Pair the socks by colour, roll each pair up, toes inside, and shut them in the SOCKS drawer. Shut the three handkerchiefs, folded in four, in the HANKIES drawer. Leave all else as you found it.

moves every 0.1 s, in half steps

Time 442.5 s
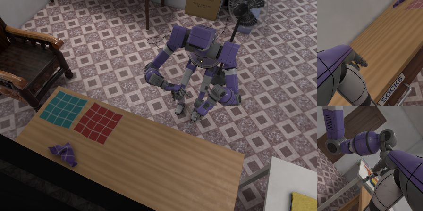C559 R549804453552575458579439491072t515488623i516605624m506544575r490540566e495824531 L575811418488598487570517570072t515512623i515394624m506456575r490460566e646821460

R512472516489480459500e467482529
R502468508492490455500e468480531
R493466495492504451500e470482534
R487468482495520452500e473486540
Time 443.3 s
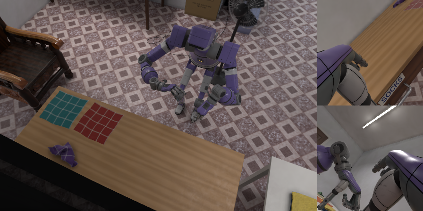C559 R545792443567534434528406481072t515488623i516605624m506544574r490540566e482816545 L575811418488598487570517570072t515512623i515394624m506456575r490460566e646821460

R441480433516552483500e476464501
R428478428520550490500e474452488
R420482430526550494500
R419494441531546501500e477444484
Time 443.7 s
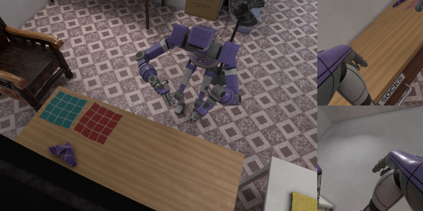C559 R528789428542543420510410457072t515488623i516605624m506544575r490540566e477806543 L575811418488598487570517570072t515512623i515394624m506456575r490460566e646821460

R418504455536542505500e479444488
R424518472539538508500e481446493
R429526485543534511500e484446494
R436530502545526510500e486450498
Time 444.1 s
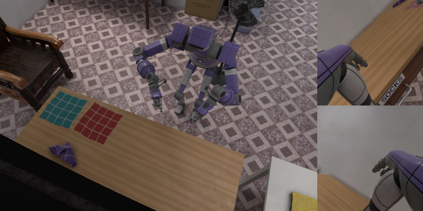C559 R511795423518568429500428431072t515488623i516605624m506544575r490540566e473794541 L575811418488598487570517570072t515512623i515394624m506456575r490460566e646821460

R443534514547522511500e487454502
R450534526547518511500
R459530535545512511500
R467528542545506510500
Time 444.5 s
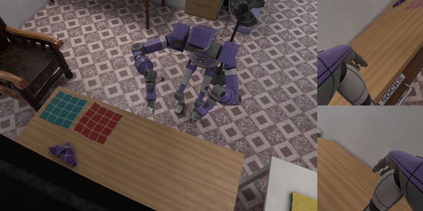C559 R500803430505589455496456410072t515488623i516605624m506544575r490540566e470785542 L575811418488598487570517570072t515512623i515394624m506456575r490460566e646821460

R473524546541504507500
R479518548538502506500e495466504
R485514547536500505500e495464504
R488510544530498503500
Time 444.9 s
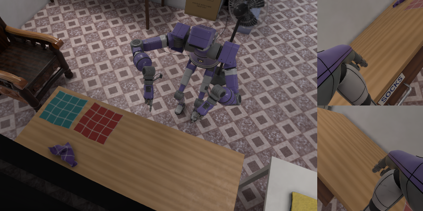C559 R495807442501598482496482402072t515488623i516605624m506544574r490540566e469777544 L575811418488599487570517570072t515512623i515394624m506456575r490460566e646822460

R490506540526496503500
R494504534523496502500
R496504529518498500500e500484500
R499500521513498500500e500484500
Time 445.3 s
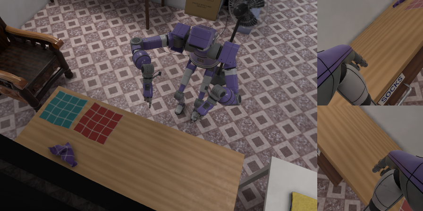C559 R494808450500600497499497400072t515488623i516605624m506544574r490540566e469774545 L575811418488598487570517570072t515512623i515394624m506456575r490460566e646822460

R500500513509498500500e500490500
R499500507
hold
hold
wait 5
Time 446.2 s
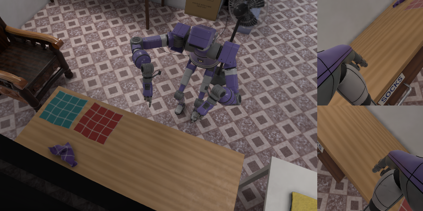C559 R494808451500600500499500400072t515488623i516605624m506544574r490540566e469773545 L575811418488598487570517570072t515512623i515394624m506456575r490460566e646821460

L496498500499502498500e504490494
L487492500498508496500e511474481
L481488498499514494500e519454471
L482488495500518491500e530436466
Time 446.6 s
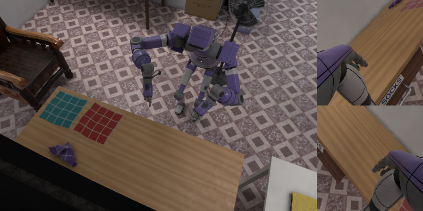C559 R494808451500600500499500400072t515488623i516605624m506544574r490540566e469773545 L573810418490599487574516565072t515512623i515394624m506456575r490460566e648816456

L490492489504516489500e539422466
L504496485507510488500e545412469
L520498477511504490500e550412478
L532498474513498494500e550420489
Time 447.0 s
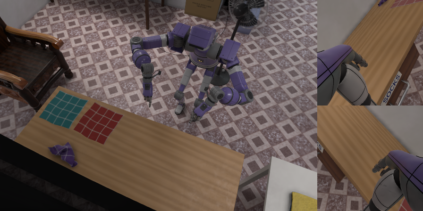C559 R494808451500600500499500400072t515488623i516605624m506544575r490540566e469773545 L574809415498600492580506560072t515512623i515394624m506456575r490460566e657798450

L538498473512494497500e546434498
L533498477511492499500e537452502
L524498486507494501500e524470504
R500500500 L511498495503496501500
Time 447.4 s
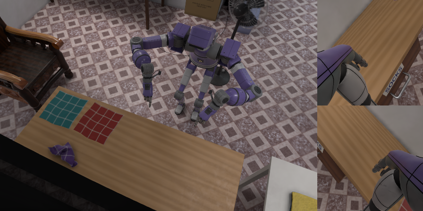C559 R494808451500600500499500400072t515488623i516605624m506544575r490540566e469773545 L581808410500600500577500564072t515512623i515394624m506456575r490460566e665787450

hold
L500502500
hold
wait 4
B500499500
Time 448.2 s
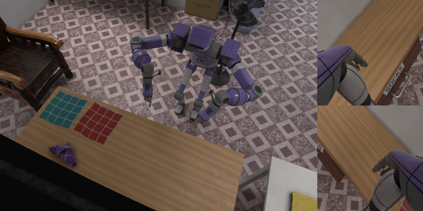C559 R494808451500600500499500400072t515488623i516605624m506544575r490540566e469773545 L581808410500600500577500564072t515512623i515394624m506456575r490460566e665787450

B502497500
B504494500
L497500499 B506491500
B507488500
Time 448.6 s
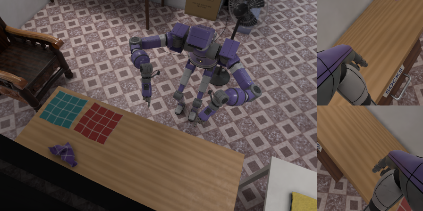C559 R491808451500600500499500400072t515488623i516605624m506544575r490540566e466773545 L578808410500600500577500564072t515512623i515394624m506456575r490460566e663787450

B509486500
B510484500
B512481500
B513478500
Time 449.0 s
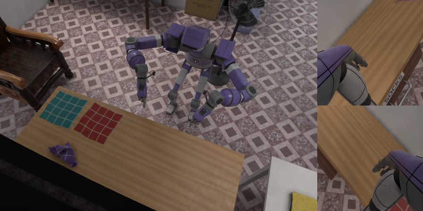C559 R483808450500600500499500400072t515488623i516605624m506544575r490540566e458773544 L570808409500600500577500564072t515512623i515394624m506456575r490460566e654787449

B515475500
B516474499
B517473499
B519471500
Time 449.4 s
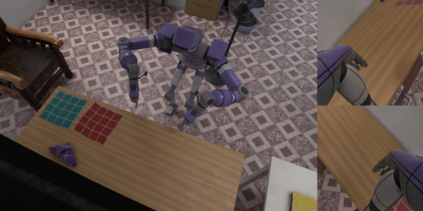C559 R469808449500600500499500400072t515488623i516605624m506544575r490540566e444773543 L556808408500600500577500564072t515512623i515394624m506456575r490460566e641787447

B520468500
B520467500
B521465500
B523464500
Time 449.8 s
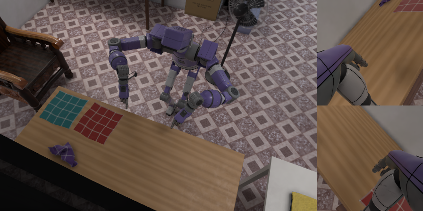C559 R453808447500600500499500400072t515488623i516605624m506544574r490540566e427773541 L540808406500600500577500564072t515512623i515394624m506456575r490460566e624787445

B524463500
B523462500
B524461499
B524462499
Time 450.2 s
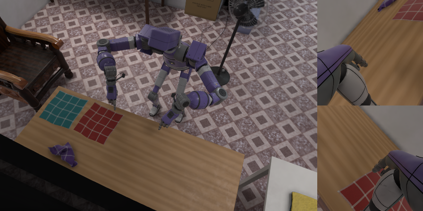C559 R432808445500600500499500400072t515488623i516605624m506544575r490540566e407773539 L519808404500600500577500564072t515512623i515394624m506456575r490460566e604787443

B524462500
B524461500
B524460500
B524461500
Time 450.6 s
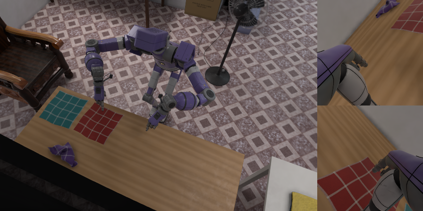C559 R412808442500600500499500400072t515488623i516605624m506544575r490540566e387773537 L499808401500600500577500564072t515512623i515394624m506456575r490460566e584787441

B524462500
B524463499
B523464499
B522464500
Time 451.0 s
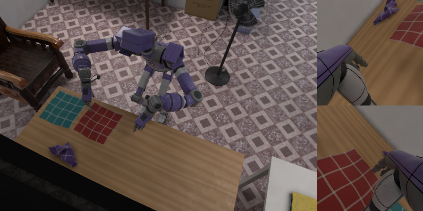C559 R393808440500600500499500400072t515488623i516605624m506544575r490540566e368773535 L479808399500600500577500564072t515512623i515394624m506456575r490460566e564787438

B520466500
B520467500
B519469500
B519471500
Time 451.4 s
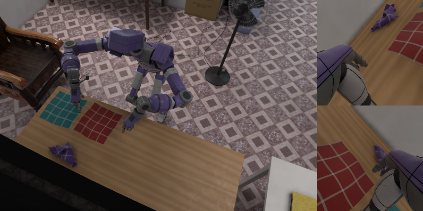C559 R375808439500600500499500400072t515488623i516605624m506544574r490540566e351773533 L462808397500600500577500564072t515512623i515394624m506456575r490460566e547787437

B517473500
B516475500
B515476500
B513478499
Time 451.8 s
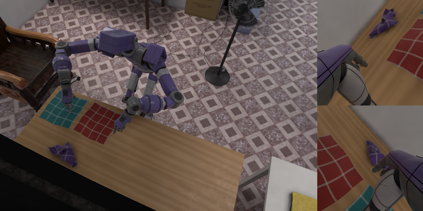C559 R362808437500600500499500400072t515488623i516605624m506544575r490540566e337773531 L449808396500600500577500564072t515512623i515394624m506456575r490460566e533787435

B511482499
B510484500
B508487500
B506490500
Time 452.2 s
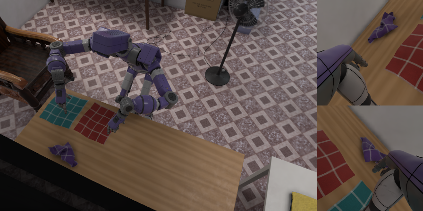C559 R353808436500600500499500400072t515488623i516605624m506544575r490540566e329773531 L440808395500600500577500564072t515512623i515394624m506456575r490460566e525787434

B505493500
B503495500
B502497500
B506497500
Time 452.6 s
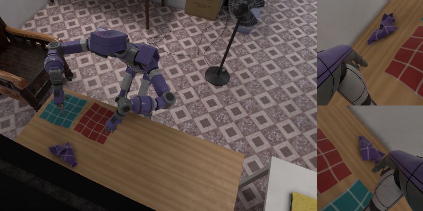C559 R351808436500600500499500400072t515488623i516605624m506544574r490540566e326773530 L437808395500600500577500564072t515512623i515394624m506456575r490460566e522787434

B518494500
B533489500
B545484500
B550482500
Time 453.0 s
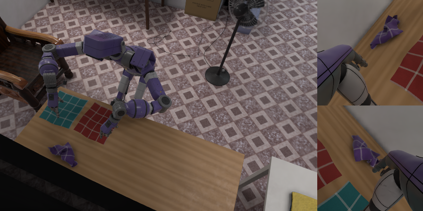C559 R341808427500600500499500400072t515488623i516605624m506544575r490540566e317773521 L428808385500600500577500564072t515512623i515394624m506456575r490460566e513787425

B551481500
B546484500
B536487500
B523492499
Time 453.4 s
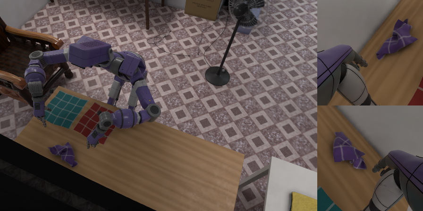C559 R325809411500600500499500400072t515488623i516605624m506544575r490540566e301773506 L412809370500600500577500564072t515512623i515394624m506456575r490460566e497787410

hold
hold
hold
hold
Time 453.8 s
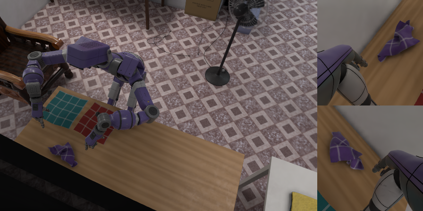C559 R325808411500600500499500400072t515488623i516605624m506544574r490540566e300773505 L412808369500600500577500564072t515512623i515394624m506456575r490460566e496787408

hold
hold
hold
hold
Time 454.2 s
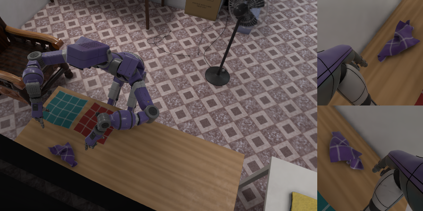C559 R324808411500600500499500400072t515488623i516605624m506544574r490540566e300773505 L411808369500600500577500564072t515512623i515394624m506456575r490460566e496787408

hold
hold
hold
E500488
E500468
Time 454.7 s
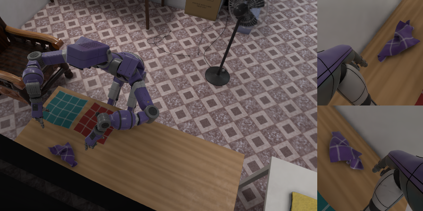C559 R324808410500600500499500400072t515488623i516605624m506544575r490540566e300773505 L411808369500600500577500564072t515512623i515394624m506456575r490460566e496787408

E500453
E500456
hold
hold
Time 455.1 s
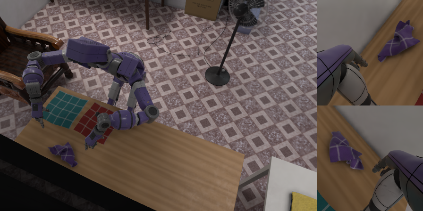C559 R324808410500600500499500400072t515488623i516605624m506544575r490540566e300773505 L411808369500600500577500564072t515512623i515394624m506456575r490460566e496787408

hold
hold
hold
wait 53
R503502496t500505501i499496501 L496504497498502501500t500495501i500501500
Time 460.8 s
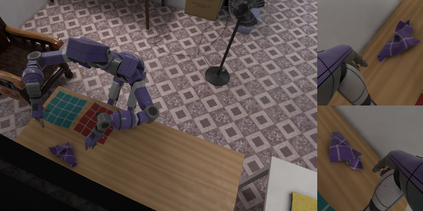C559 R324808410500600500499500400071t515488623i516605624m506544574r490540566e300773505 L411808369500600500577500563072t515512623i515394624m506456575r490460566e496787408

R507506492t500511502i499487502 L493506495497506499500t500488502i500506502
R514510488t500516501i500483501 L488510493496510497500t500484501i500511501
R517512485t500513500i500486500 L485512492495512498500t500487500i500515501
R518514482500498500500t500510500i500489500 L481516489493514499500t500490500i500512500
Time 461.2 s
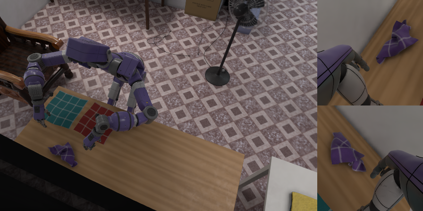C559 R327811408500600500499500400045t515505624i515587625m506544574r490540566e300774502 L408811367501600496582501557047t515495624i515409625m506456575r490460566e494788407

R522516481t500510500i500488500 L479518488492516497500t500489500i500511500
R523518480t500513500i500487500 L479518488492516497500t500486500i500512500
R522516481t500511500i500488500 L480516487492516497500t500487500i500512500
R522516481t500509500i500495500 L479518488490516498500t500490500i500512500
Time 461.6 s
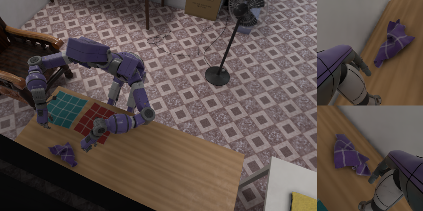C559 R332814403500600500500500400024t515518625i515572625m506543574r490540566e302775497 L403815364502599490589502546025t515480625i515423625m506456575r490460566e490789406

R522516481500498500500t500499500i500499500 L480518487490516498500t500502500i500502500
R521516479t500502499i500494499m500500499r500500499 L480518487493516499500t500497499i500506499m500500498r500500498
R522516481t500501500i500498500m500501500r500500501 L480516487493516499500t500498500i500505500m500501500r500500499
R522518481t500502500m500501500r500500501 L479518488492516497500t500496500r500500501
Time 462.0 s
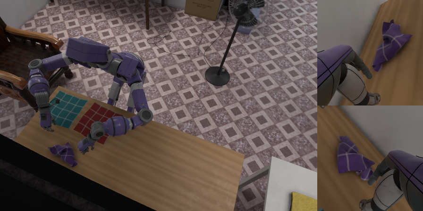C559 R337818399500600500500500400021t515521624i515569625m506544574r490540566e304777491 L399818361502599484594504535018t515477624i515430625m506457574r490460565e486791405

R522516481t500506499i500496499m500500499r500500499 L479518488492516497500t500501500i499500500m500500501r500500501
R522516481500498500500t500501500i500501500m500499500r501500500 L480516487492516497500t500494499i500505499m500500498r500500499
R521516479t500504500i500497500r500500499e511500477 L480518487492516497500t500498500i500501500m500499500r500501500
R522516481t500500501i500502501m500500501r500500501 L479516488491516500500t500497500i500503500m500500499r500500499
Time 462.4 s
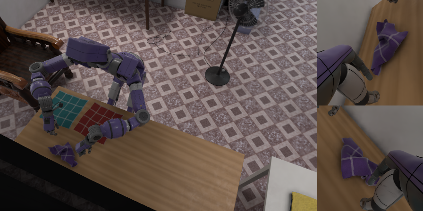C559 R342822394500600500501500400016t515524624i515568625m506543574r490540566e306778486 L394822358502597477597503522014t515474624i515433625m506457573r490460566e482793405

R522516481t500503500i500498500r499500500 L480518490491516500500t500501500i500499500m500500501r500500501
R522516481t500499500i500502500r500500501 L481518489492514497500t500501500
R522516481 L480518487492516497500
R522516481500498500500 L480518487492516497500
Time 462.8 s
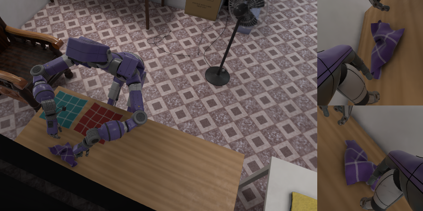C559 R347825390500600500501500400018t515524624i516570625m506543574r490540566e309780481 L390826355500596471599503510015t515474624i515432625m506457574r490460566e478794404

R523516480 L480518487492516497500
R522516481 L480516487492516497500
R520516481 L479516488493516499500
R520516481 L481516489493514499500
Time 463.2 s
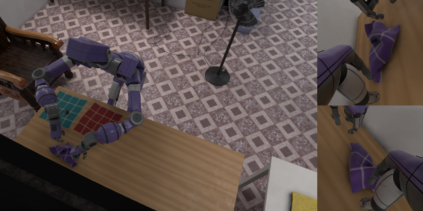C559 R351829386500600501502501400018t515523624i516570625m506543574r490540566e313782476 L385830352498594466600501498015t515475624i515432625m506457574r490460566e472795404

R516514483498498501500 L484516490493512499500
R514510488 L488512493495510498500
R509508491 L491508495495508498500
R506504495
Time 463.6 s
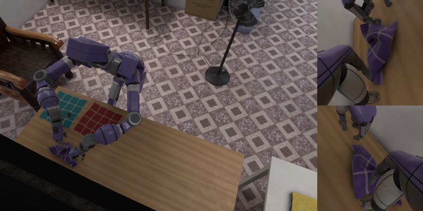C559 R354831383500600500503500400018t515523624i516570625m506543574r490540566e315783473 L383832350497593462600500491015t515475624i515432625m506457574r490460566e469796403

hold
L500500500
hold
hold
R500502496 L499506498
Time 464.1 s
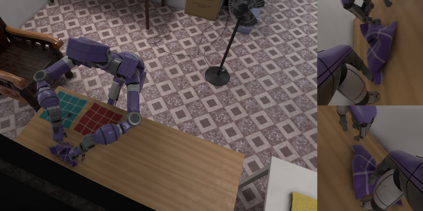C559 R354831383500600500503500400018t515523624i516570625m506543574r490540566e315783473 L383832350497593462600500491015t515475624i515432625m506457574r490460566e469796404

R502504490502502499500 L497512495500502500500
R504506485 L497520490
R502508481500504500500 L497522488503502501500
R501512484 L495522489503504501500
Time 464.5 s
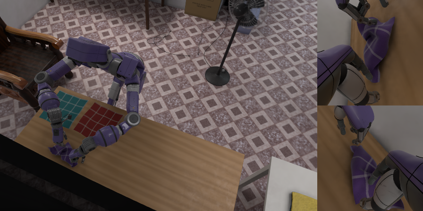C559 R355832379500600501501501400018t515523624i516570625m506543574r490540566e317784470 L382837348496593464599500489015t515475624i515432625m506457574r490460566e467797404

R502518486500504500500 L493522490500504500500
R501524488e506504495 L490520494
R501528493 L484514499
R500526496 L478510500
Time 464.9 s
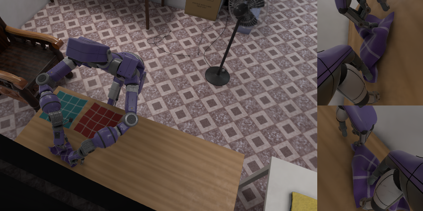C559 R355838377500600501500501400018t515523624i516570625m506543574r490540566e319786468 L379840347495593464599500488015t515475624i515432625m506457574r490460566e463799404

R502522499 L474506502
R500518500 L475504503
R500512500 L475502503
R500506500 L481502503
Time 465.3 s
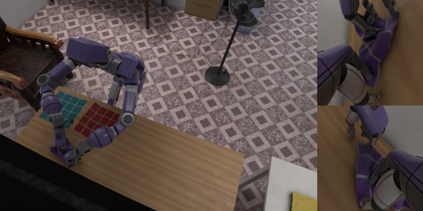C559 R355841377500600501500501400018t515523624i516570625m506543574r490540566e320788468 L374841348495593463599500488015t515475624i515432625m506457574r490460566e458799404

Ri499500500 L486502503
R500502500
hold
L500500500
Lt500497500i500502500r500500499
Lt500496500i500503500m500500497r500500497
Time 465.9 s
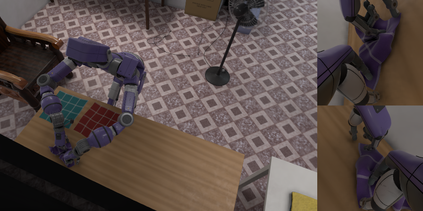C559 R355841377500600500500500400018t515523624i515570625m506543574r490540566e320788468 L372841348496593463599500488014t515474624i516432625m506457574r490460566e456799404

hold
Lt500497499i500503499m500500497r500500497
L499502498i500502500m500500498r500499498
R500504500i500501501 L499504498t500504501i500496501m500500502r500500503
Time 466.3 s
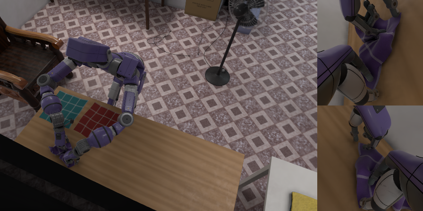C559 R355841377500600500500500400018t515523624i515570625m506543574r490540566e320788468 L372841348495593463599500488008t515470623i516437625m506457570r490459562e456799404

L499504498t500505501i499495501
R500500500 L500500500i499494501
Lt500503500m500500502
Ri500501500 Li499497500
hold
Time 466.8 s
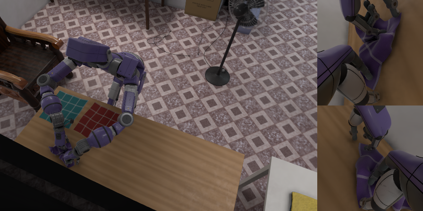C559 R355841377500600500500500400018t515523624i515570626m506543574r490540566e320788468 L372841348495593463599500488016t515475624i515430626m507457574r490460566e456799404

Li500499500
Lt500499500i500501500
Ri500501499 Li500502500
Ri499501499 L500502500
hold
R500502500 L499504498
Rt500504499i500498500r500500499 Li500502499
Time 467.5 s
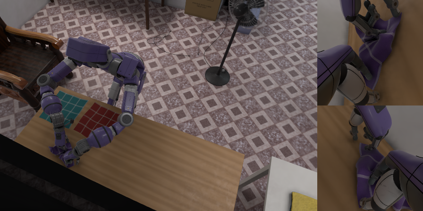C559 R355841377500600501500501400018t515524624i515570625m506543574r490540566e320788468 L372841348495593463599500488015t515475624i515431625m507457574r490460566e456799404

R499502498t500508498i501493499m500500497r500500497
R499504498t500509498 Li501501500
Ri501494499m500500497r500500497 L500502500
Rt500502500i500498500m500500497r500500497 Lt501501500i500499500
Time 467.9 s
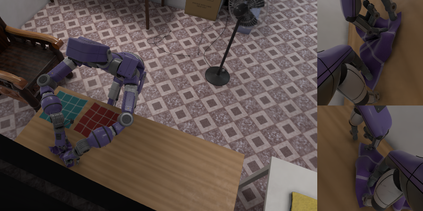C559 R355842377500600500500500400006t515532622i516564624m506543571r490540563e320788468 L372841348496593463599500488014t515474624i515432625m507457574r490460566e456799404

Rt500499501i500500501m500500497r500500497
Rt500498501i500502501m500500497r500501498
Rt500498501m500500499
Rm500500501r500501501 Li499499501
Rm500500502r500500502
Rt500502500i500498500m500500503r500500502
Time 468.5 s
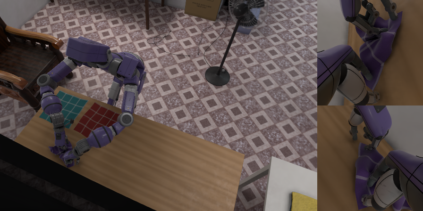C559 R355841377500600500500500400009t515530624i516565625m507543569r490541562e320788468 L372841348495593463599500488015t515475624i515432626m507457574r490460566e456799404

Rt501511497i501490497m500500501 Lt500500501
Rt502521493i503481493m500501498r500500498 Li500499500
Rt503524491i504478491m500500497
Rt502516493i502485494m500500497r500500497
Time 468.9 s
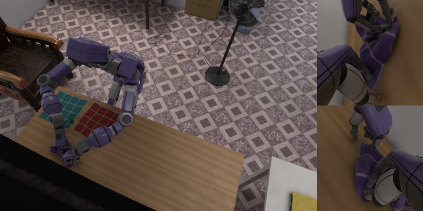C559 R355842377500600501500501400000t516544620i520553621m507544568r490541560e320788468 L372841348496593463599500488015t515475625i515431626m507457574r490460566e456799404

R500502500m500500497r500501497 Li500501500
Rt502515494i501485494m500500497
R500504500t503516493i503484493m500500497r500501498
R499504498t503517493i503483492m500501498r500501498
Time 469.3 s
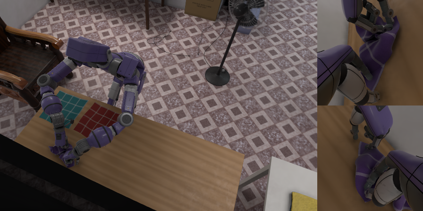C559 R355842377500600500500500400000t515544621i519552622m507544564r490542557e320788468 L372841348496593463599500488015t515475625i515432626m507457574r490460566e456799404

R499504498t502518492i500483491
R500506500t503518492m500501499 Lt500501500
hold
R498504501
Lt500501500
Lt500501499
hold
Ri503482492
